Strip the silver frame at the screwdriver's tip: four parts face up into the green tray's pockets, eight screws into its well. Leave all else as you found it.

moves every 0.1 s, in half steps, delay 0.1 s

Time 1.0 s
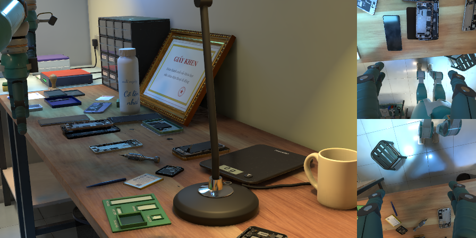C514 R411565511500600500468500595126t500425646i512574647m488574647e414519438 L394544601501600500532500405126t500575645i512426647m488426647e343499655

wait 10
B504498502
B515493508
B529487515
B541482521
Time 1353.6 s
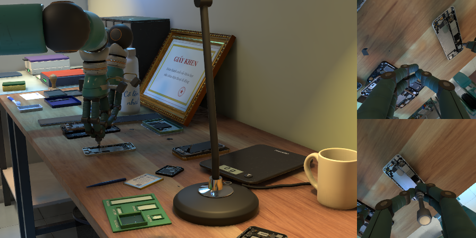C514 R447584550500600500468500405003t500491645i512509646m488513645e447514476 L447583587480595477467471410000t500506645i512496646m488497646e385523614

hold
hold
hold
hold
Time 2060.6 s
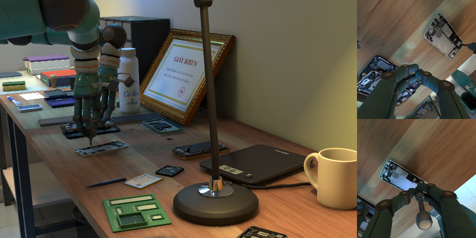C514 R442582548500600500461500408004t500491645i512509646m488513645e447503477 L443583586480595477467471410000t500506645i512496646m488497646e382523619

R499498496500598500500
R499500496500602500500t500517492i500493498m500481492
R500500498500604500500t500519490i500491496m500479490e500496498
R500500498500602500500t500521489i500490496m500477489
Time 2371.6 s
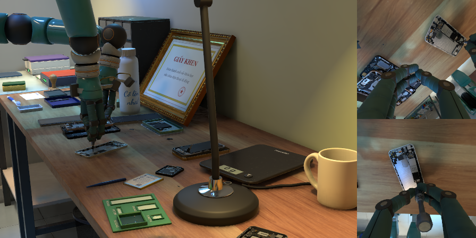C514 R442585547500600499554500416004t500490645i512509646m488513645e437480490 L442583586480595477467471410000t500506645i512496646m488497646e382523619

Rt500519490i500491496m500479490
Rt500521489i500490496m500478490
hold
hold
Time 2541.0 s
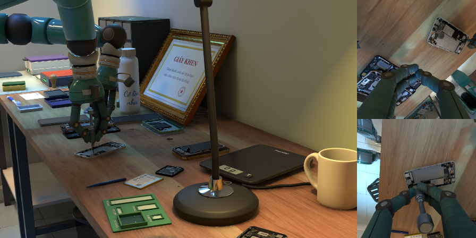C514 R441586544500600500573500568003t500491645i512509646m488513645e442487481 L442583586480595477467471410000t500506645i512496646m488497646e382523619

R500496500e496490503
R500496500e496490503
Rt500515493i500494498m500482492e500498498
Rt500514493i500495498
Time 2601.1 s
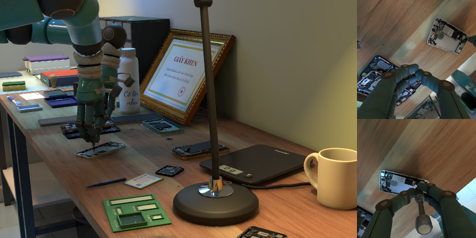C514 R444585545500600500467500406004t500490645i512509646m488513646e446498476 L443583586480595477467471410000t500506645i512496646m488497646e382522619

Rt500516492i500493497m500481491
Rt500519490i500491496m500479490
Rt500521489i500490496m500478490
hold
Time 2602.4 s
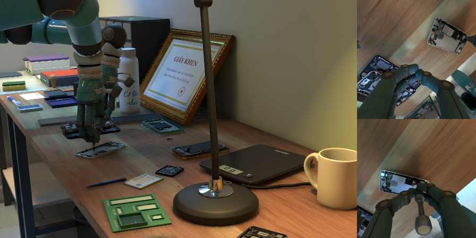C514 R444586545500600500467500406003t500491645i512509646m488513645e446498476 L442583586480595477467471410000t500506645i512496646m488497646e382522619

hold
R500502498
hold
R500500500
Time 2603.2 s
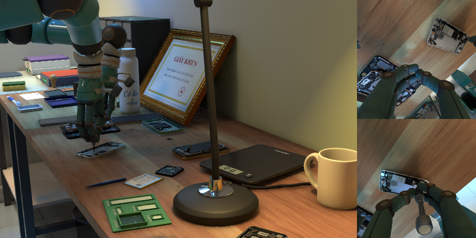C514 R444585545499600500467500406003t500491645i512509646m488513646e446498476 L443583586480595477467471410000t500506645i512496646m488497646e382522619

R500490500500506500500
R500492498500540500500
R502496498500580500500e498488500
R502500498500598500500
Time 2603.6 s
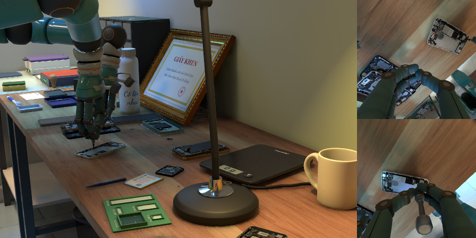C514 R444583545500600500456500410004t500490645i512509646m488513646e446497475 L443583586480595477467471410000t500506645i512496646m488497646e382522619

R500500498500602500500t500517491i500493497m500481491
R499500496500602500500t500519490i500491496m500479490e498490502
R499500496500602500500t500521489i500490496m500477489 Le500506500
R498500498500604500500e495482505
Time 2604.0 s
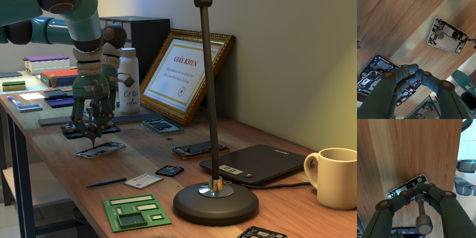C514 R444583544500600500404500472003t500491645i512509646m488513646e445494475 L443582586480595477467472410000t500506645i512496646m488497646e382522619

R497502496500604500500
R498496500502602500500
R496500499500602500500e496488503
R496500499500602500500
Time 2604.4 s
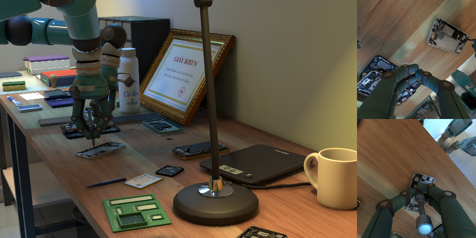C514 R443583544500600500411500546003t500491645i512509646m488513646e444492476 L443583586480595477467472410000t500506645i512496646m488497646e382523619

R496500501500602500500e495486509
R498500500502602500500
R498498502502602500500e495486507
R498502500500604502500
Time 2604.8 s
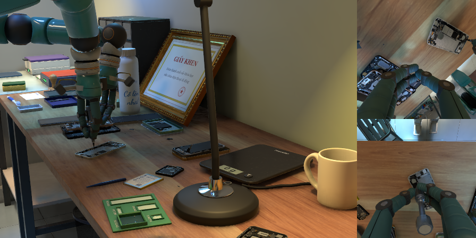C514 R443583544500600500467500594003t500491645i512509646m488513646e443489478 L443583586480595477467471410000t500506645i512496646m488497646e382523619

R498498502500596500500e493484509
R498500500500560500500
R498500500502522500500
R500500500t500518491i500492497m500479490
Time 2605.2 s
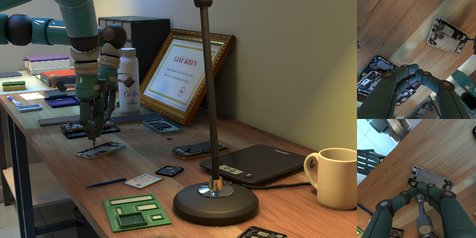C514 R442583544500600499521501598003t500491645i512509646m488513646e442487479 L442583586480595477467471410000t500506645i512496646m488497646e382523619

R500500500500500500500t500514493i500495498m500482492
hold
hold
hold
hold
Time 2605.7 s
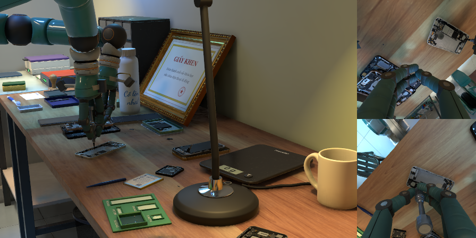C514 R442583544500600500521500598004t500490645i512509646m488513646e442487479 L443583586480595477467471410000t500506645i512496646m488497646e382523619

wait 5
R500500502500544500500
R500500502500588500500e494486511
R499498504502606500500t500515493i500494498
R499498504502606500500t500518491i500492497m500480491e490480514
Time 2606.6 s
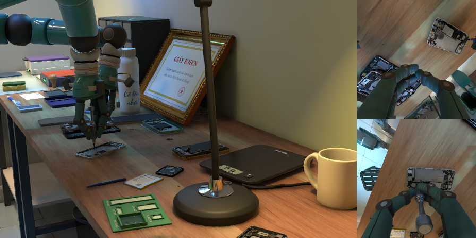C514 R442583544500600500566500575004t500490645i512509646m488513646e441485481 L443583586480595477467471410000t500506645i512496646m488497646e382523619

R500500502500606502500t500520489i500491496m500478489
R503500504500608500500t500521489i500490496m500477489
R503500504502608500500e489480518
R501498504502606500500
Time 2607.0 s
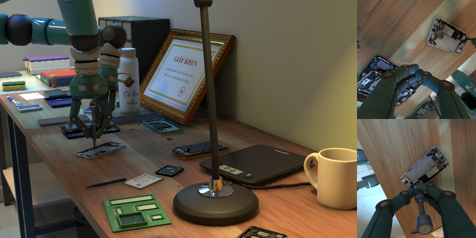C514 R442583545500600499599500516003t500491645i512509646m488513646e440483483 L443583586480595477467471410000t500506645i512496646m488497646e382523619

R503498504502606500500
R502500502500606500500
R504500499500606500500e496494503
R502500500502600500500
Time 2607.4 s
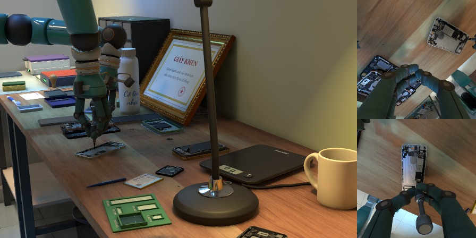C514 R443583545500600499575500434003t500491645i512509646m488513646e438479486 L443583586480595477467471410000t500506645i512496646m488497646e382523619

R500504498502564500500
R498506498500524500500
R498510498t500518490i500492496m500479490
R500508500t500514493i500495498m500482492
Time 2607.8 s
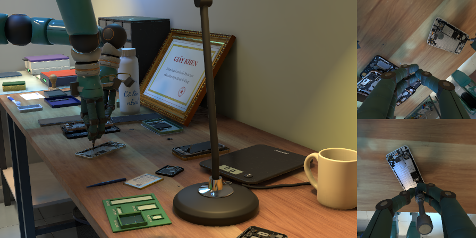C514 R442585545500600500553500415003t500491645i512509646m488513646e438479487 L443583586480595477467471410000t500506645i512496646m488497646e382523619

R500506500
R500504500
R500504500i500495498
R500504500
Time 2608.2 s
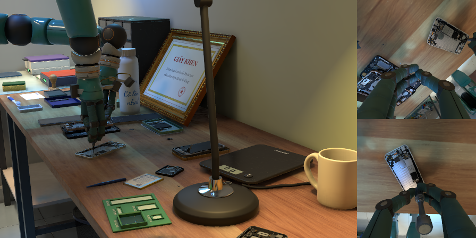C514 R443586545500600500553500415004t500490645i512509646m488513646e438479487 L443583586480595477467471410000t500506645i512496646m488497646e382523619

hold
Rt500515493i500494498m500481492
Rt500518491i500492497m500480491
Rt500520489i500491496m500478489
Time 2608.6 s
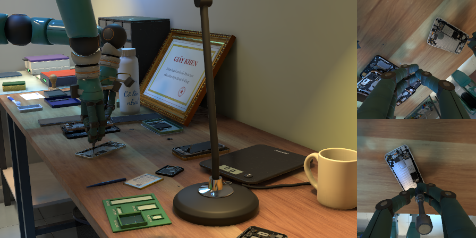C514 R443586545500600500553500415003t500491645i512509646m488513646e438479487 L442583586480595477467471410000t500506645i512496646m488497646e382523619

Rt500521489i500490496m500477489
hold
hold
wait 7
R500498500
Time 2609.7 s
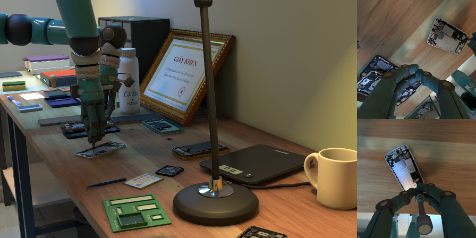C514 R443586545500600500553500415003t500491645i512509646m488513645e438479487 L442583586480595477467471410000t500506645i512496646m488497646e382523619

R500494500
R500494500t500518491i500492497m500479490
Rt500514493i500496498m500482492
hold
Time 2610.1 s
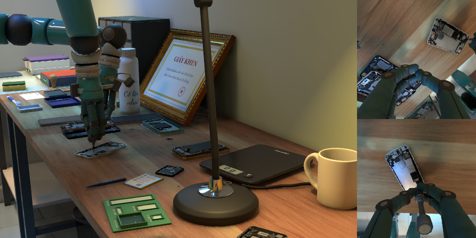C514 R442585545500600500553500415003t500491645i512509646m488513645e438479487 L443583586480595477467471410000t500506645i512496646m488497646e382523619

R500502500i500495498
R500504500
R500504500
R500504500
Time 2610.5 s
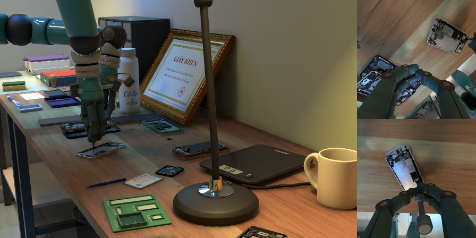C514 R442585545500600500553500415004t500490645i512509646m488513646e438479487 L443583586480595477467471410000t500506645i512496646m488497646e382523619

R500504500
hold
Rt500516492i500493497m500481491
Rt500519490i500491496m500479490
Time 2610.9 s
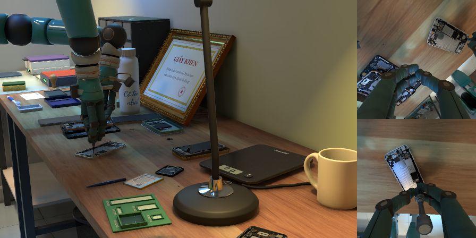C514 R442586545500600500553500415004t500490645i512509646m488513646e438479487 L442583586480595477467471410000t500506645i512496646m488497646e382523619

Rt500521489i500490496m500477489
hold
hold
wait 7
R500498500
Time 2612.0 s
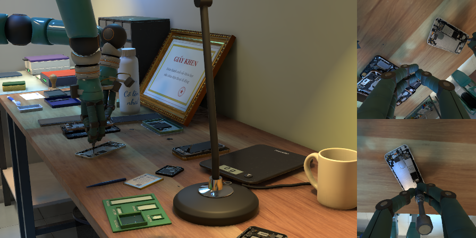C514 R442586545500600500553500415003t500491645i512509646m488513645e438480487 L442583586480595477467471410000t500506645i512496646m488497646e382523619

R500494500
Rt500518491i500492497m500479490
Rt500514493i500496498m500482492
R502500500
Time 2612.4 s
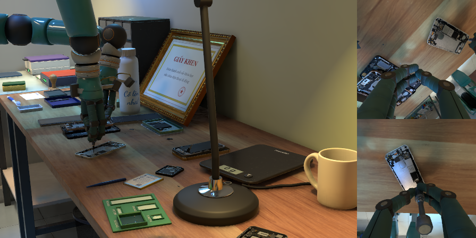C514 R442585545500600500553500415003t500491645i512509646m488513645e438479487 L443583586480595477467471410000t500506645i512496646m488497646e382523619

R502502500
R500504500i500495498
R500504500
R500504500
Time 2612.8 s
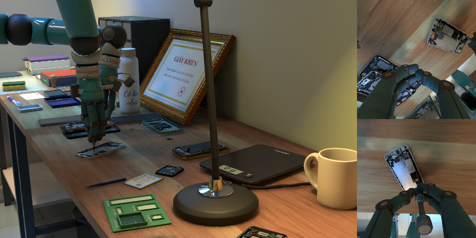C514 R443586545500600500553500415004t500490645i512509646m488513646e438480487 L443583586480595477467471410000t500506645i512496646m488497646e382523619

R500504500e497498507
hold
Rt500516492i500493498m500480491
Rt500519490i500491497m500479490
